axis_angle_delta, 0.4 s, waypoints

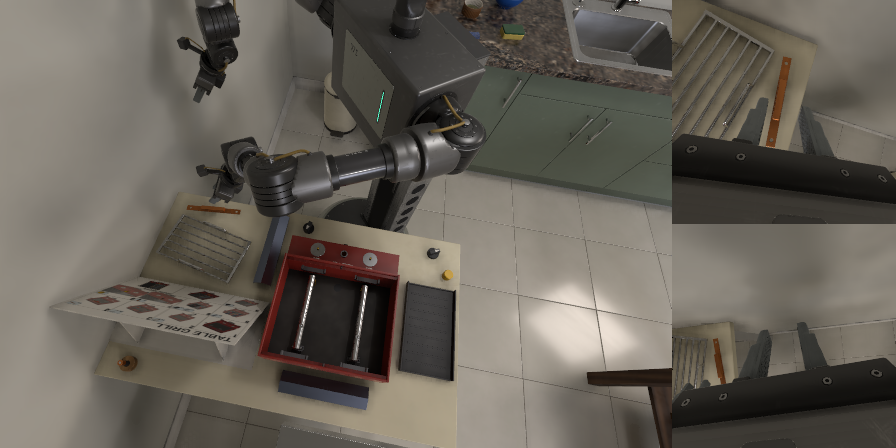R 494 -356 265, 46 -30 -84, -55 -84 0, 33. L 575 -98 111, 50 -31 -81, -53 -85 0, 39. Base. Camera 525 540 1027, -24 -37 -90, -89 46 5

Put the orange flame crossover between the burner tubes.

right position: 0.0 0.0 0.0
left position: 3.0 -1.5 -7.5; rotation: 0.08 -0.18 0.98 0.2
base: 0.0 0.0 0.0
